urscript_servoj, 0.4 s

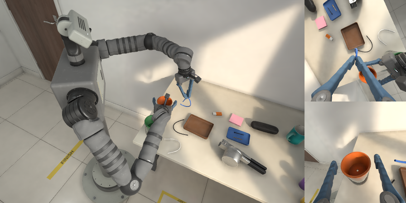R joints 32 40 -47 124 -126 54 -30, 462 18 110, 27 86 -44, 95 -31 -1, 124. L joints 93 10 -78 84 -136 116 -37, 569 -57 223, 20 -9 -98, -94 -31 -16, 2. Camera 249 -767 944, 12 69 -72, 99 -15 2
servoj([0.5613, 0.7057, -0.8190, 2.1585, -2.1934, 0.9473, -0.5162]) # right
rq_move(0) # right
servoj([1.6269, 0.1676, -1.3647, 1.4668, -2.3754, 2.0171, -0.6473]) # left
rq_move(251) # left

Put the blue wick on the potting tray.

servoj([0.5804, 0.8024, -0.7456, 2.2520, -2.1137, 0.9863, -0.4930]) # right
servoj([1.5121, 0.0730, -1.3597, 1.2794, -2.4419, 1.6808, -0.8519]) # left
rq_move(254) # left
